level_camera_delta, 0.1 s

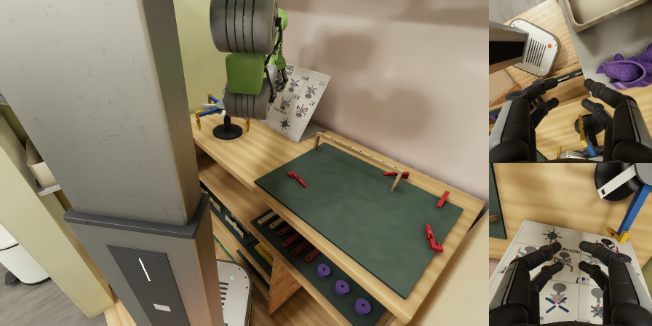R 126 356 1019, 6 100 8, -78 -1 63, 26, tips 18 -21 146, 18 21 146, -18 21 146, -18 -21 146. L -321 400 831, 5 100 2, -26 0 97, 39, tips 18 27 147, 18 -27 146, -18 -27 147, -18 27 146. Base. Camera 558, 0 60 80, 100 0 0

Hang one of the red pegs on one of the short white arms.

R551502453499469500501t500501500i500500500m500500500r500500500 L500500500500500500501t500501499i500500500m500500500r500500500 B500500500
